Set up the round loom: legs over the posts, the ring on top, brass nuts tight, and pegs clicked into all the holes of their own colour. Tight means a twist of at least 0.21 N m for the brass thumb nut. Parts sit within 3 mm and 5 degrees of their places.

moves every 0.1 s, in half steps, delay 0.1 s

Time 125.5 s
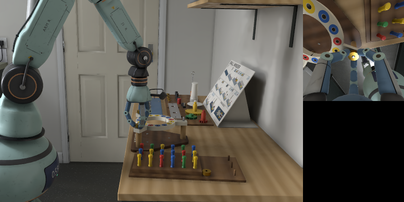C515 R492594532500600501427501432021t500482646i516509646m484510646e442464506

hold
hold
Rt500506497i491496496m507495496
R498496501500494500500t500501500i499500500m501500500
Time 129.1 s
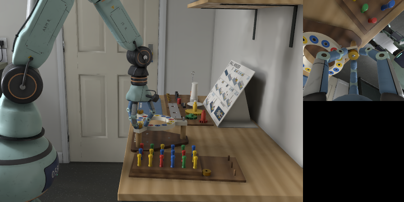C515 R491593532500600500403500475035t500475647i522512646m478513646e442464506

hold
hold
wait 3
R500502500t500505500i497498501m503497501
R502504499
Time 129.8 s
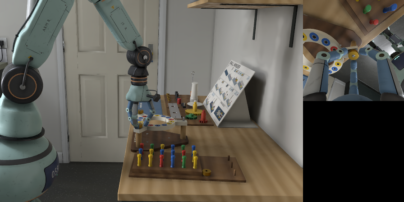C515 R491593532500600500404500472035t500475647i522512646m478513646e442464506

Rt500505500i496498500
Rt500505500i495497500m505497500
Rt500505500i495497500m505497500
R498500501500504500500t500500499i495498500m506497500
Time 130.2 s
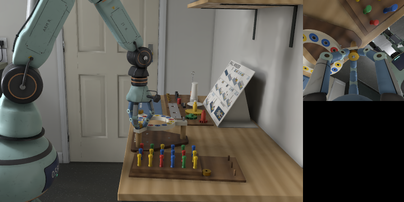C515 R492594532500600500404500472025t500480647i518510647m482510647e442464506

R500500500500530500500t500504498i495498498m505497497
R500500500500560500500t500511495i488493493m512493493
R500500500500582500500t500517492i481490488m519489488
R500500500500594500500t500515493i482491489m517489489
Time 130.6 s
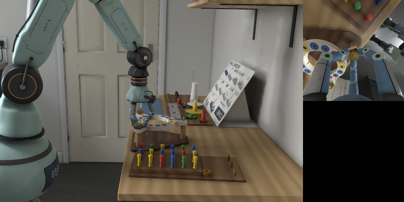C515 R492594532500600500400500503022t500481647i517508647m484510647e442464506

R500500500500602500500t500513494i484493491m515490491
R500498500500602500500t500514493i482492490m516488490
R500498500500604500500t500516493i480491489m518487489
R500498500500604500500t500517492i479491488m519487488
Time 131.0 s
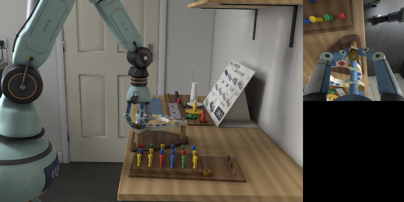C515 R492594532500600500430500571021t500481646i517508646m484510647e442464506

R498498501500602500500
R498498501500602500500
R500498500500602500500
R500498500500604500500
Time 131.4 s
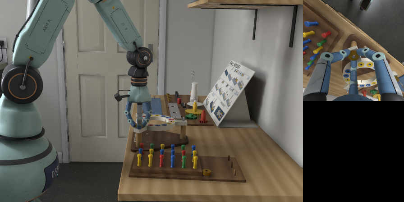C515 R491594532500600500499500600021t500482646i516508646m484510647e442464506

R501498502500604500500
R501498502502600499500
R500498500502600499500t500516492i479491488m518486488
R500498500500602500500
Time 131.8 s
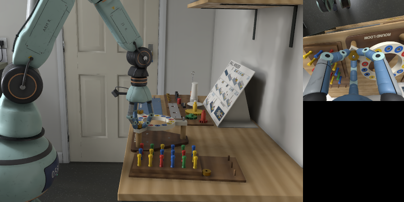C515 R491594532500600500562500579021t500482646i517508646m484510647e442464506

R501498502500590500500t500514494i481494490m515486490
R500498500500576500500t500511495i484496492m512488492
R500498500502560499500
R502498499500550500500t500512495i482497492m512486492
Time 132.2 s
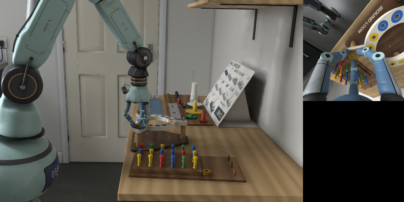C515 R491594532500600500599500517021t500482646i517507646m485511647e442464506

R502498499500552500500t500514494i480497491m514484490
R500498500500558500500t500515493i477496489m516483489
R499498498500562500500t500516492i477496488m516482487
R501498497500562500500i476498488m515480487
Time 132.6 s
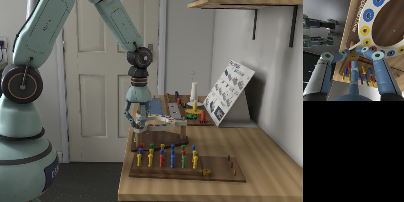C515 R491594532500600500597500476020t500482646i517504646m486513646e442464506

R501498497502562499500i475501488m513477487
R500498500502564499500i474502488m512476488
R500498500500562500500i474504489
R501498497500562500500t501515493i473506489m511473488
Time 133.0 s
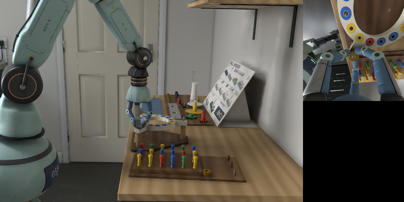C515 R491594532500600501576500435021t500482646i518501645m488515646e442464506

R501498497500564500500
R495498496500562500500t501516492i478503490m510472487
R493498497500556500500
R492498498499546503500t501517491
